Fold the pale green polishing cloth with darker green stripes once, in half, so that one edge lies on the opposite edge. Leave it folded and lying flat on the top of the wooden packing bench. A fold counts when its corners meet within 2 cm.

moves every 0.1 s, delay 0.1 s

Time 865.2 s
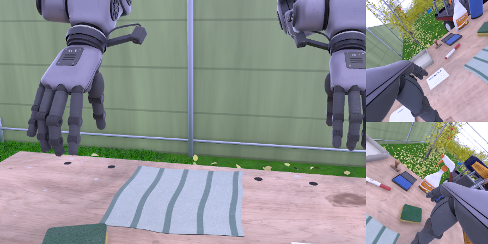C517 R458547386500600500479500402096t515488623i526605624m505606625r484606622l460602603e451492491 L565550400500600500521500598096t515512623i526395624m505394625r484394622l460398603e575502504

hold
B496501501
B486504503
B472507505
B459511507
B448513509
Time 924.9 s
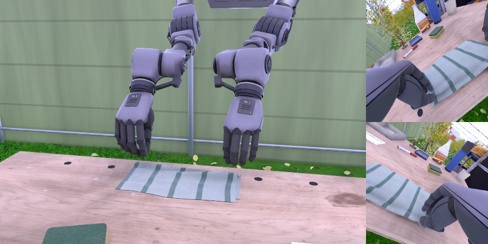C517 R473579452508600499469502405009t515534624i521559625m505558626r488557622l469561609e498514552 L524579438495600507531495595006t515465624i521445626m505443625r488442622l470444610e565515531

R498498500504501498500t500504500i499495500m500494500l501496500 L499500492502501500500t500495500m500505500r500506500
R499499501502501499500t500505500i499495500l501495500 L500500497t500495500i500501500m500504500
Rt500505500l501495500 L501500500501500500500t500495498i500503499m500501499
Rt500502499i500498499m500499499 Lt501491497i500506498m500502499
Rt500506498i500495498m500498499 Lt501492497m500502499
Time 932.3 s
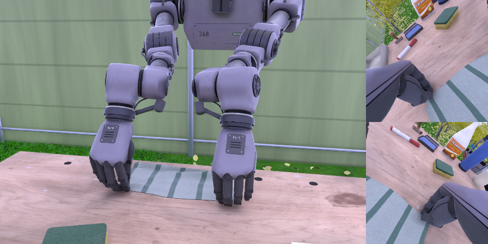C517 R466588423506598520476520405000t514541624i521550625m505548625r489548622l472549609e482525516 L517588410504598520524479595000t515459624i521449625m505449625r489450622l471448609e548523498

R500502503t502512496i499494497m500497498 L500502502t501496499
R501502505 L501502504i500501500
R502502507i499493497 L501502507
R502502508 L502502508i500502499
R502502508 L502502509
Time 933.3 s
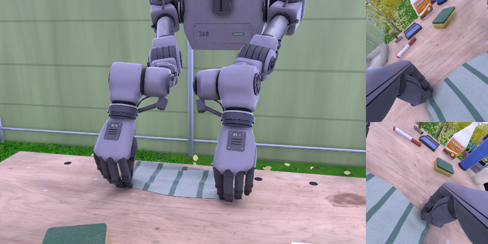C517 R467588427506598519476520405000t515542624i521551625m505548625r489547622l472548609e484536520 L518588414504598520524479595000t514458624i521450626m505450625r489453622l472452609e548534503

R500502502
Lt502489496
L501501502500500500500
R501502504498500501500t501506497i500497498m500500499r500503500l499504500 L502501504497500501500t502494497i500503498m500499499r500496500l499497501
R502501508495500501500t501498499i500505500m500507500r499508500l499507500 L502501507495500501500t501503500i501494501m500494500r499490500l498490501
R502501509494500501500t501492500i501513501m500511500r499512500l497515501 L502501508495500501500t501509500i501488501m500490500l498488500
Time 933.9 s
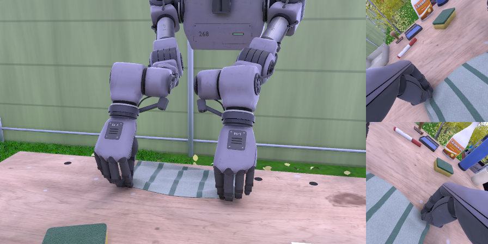C517 R467588428505598517476518405000t515542624i521551625m505549625r489549622l471550609e485537521 L519588414503598517524482595000t514458624i521449626m505449625r489451622l471450610e548537505

R501501507495500501500t500491501i501509500r499508500l498510500 L502501506495500501500t501509501i501491500r499489500l498492500
R501501504i501507500m500508501r499507500 L501502504i501492499l499495499
R501501502499500501500i501506501m500506501l500502500 Ll499497500
Rt500499500m500505501l500501500 L500501501i500495500
L500501501500500500500
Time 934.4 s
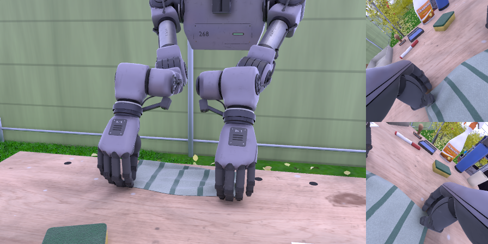C517 R468588430503599511476512404012t515533624i522560625m505560625r488561622l469562609e488545527 L519588416502599512524488596012t515466624i522439624m505440625r488439622l469439609e548544510

Rm500503501 Li500497501
Rm500503501 L500501500m500499501
R500501501t500497500i501506500m500505501r500502500l500502500 L500500500t500503500i500495501m500496501r500498500l500498500
R500497501t500494500i501510500m500509501r499506500l499506500 L500496501t500506500i501491501m500492501r499494500l499494500
R500491501t500491500i501514500m500513501r499509500l498509500 L500491501t500509500i501487501m500487500r499491500l498492500
R499483501t500490500i501511500m500516500r499510500l498510500 L501483500t500511500i501489500m500488500r499490500l498491500
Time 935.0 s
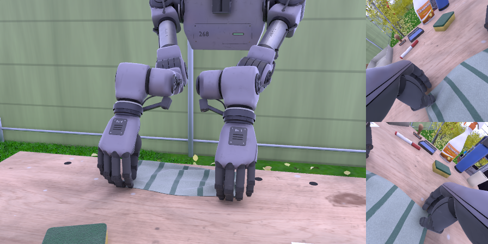C517 R468588430503599511476512404020t515531624i522566625m505565625r488564622l468564609e488545527 L519588417502599512524488596019t515469624i522434625m505436626r488436622l468436610e548545511

R497477500t500489500i501507500m500509499r499510500l498510500 L503477498t500511500i501492500m500491500r499490500l498490500
R493472501m500503499 L506472497i500497500m500495500
R489468501m500498500 L510469496
R485468503 L514467495
R483470504 L517469495
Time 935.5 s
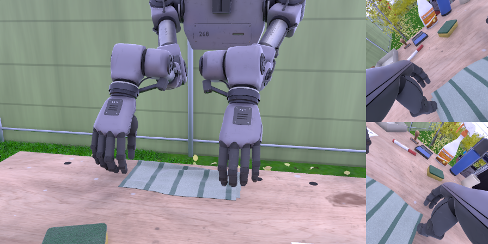C517 R465576431503599511476512404045t515517624i523577625m505578625r487577622l466577609e487543525 L521576416502599512524488596045t515482624i523423625m505423626r487423622l466423610e548542509

R483477504 L517477496
R484483504 L516483496
R490491503 L510491498
R496496501 L504496499
hold
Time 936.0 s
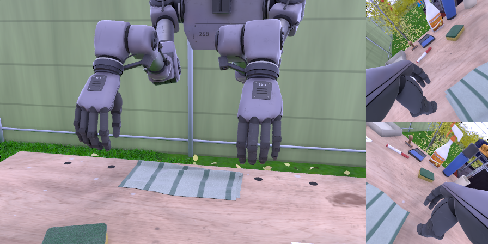C517 R457565433503599511476512404045t515517624i523577625m505577625r487577622l466577609e482541523 L529565414502599512524488596045t515483624i523423625m505423625r487423622l466423610e551540505

hold
hold
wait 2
L501501500
hold
hold
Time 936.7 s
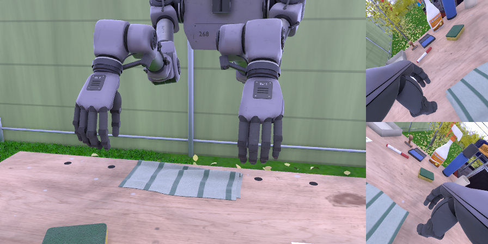C517 R457565433503599511476512404045t515517624i523577625m505577625r487577622l466577609e482541523 L529565414502599512524488596045t515483624i523423625m505423625r487423622l466423610e551540505

hold
hold
hold
hold
hold
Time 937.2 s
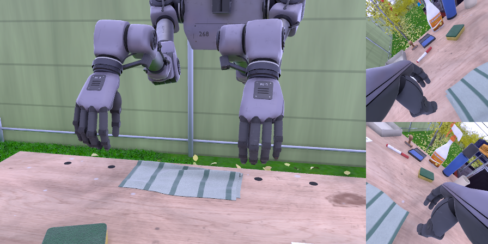C517 R457565433503599511476512404045t515517624i523577625m505577625r487577622l466577609e482541523 L530565414502599512524488596045t515483624i523423625m505423625r487423622l466423610e552540505

hold
hold
hold
hold
hold
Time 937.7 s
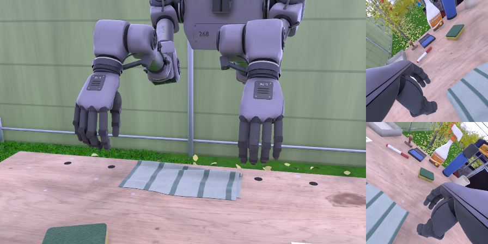C517 R457565433503599511476512404045t515517624i523577625m505577625r487577622l466577609e482541523 L530565414502599512524488596045t515483624i523423625m505423625r487423622l466423610e552540505

done
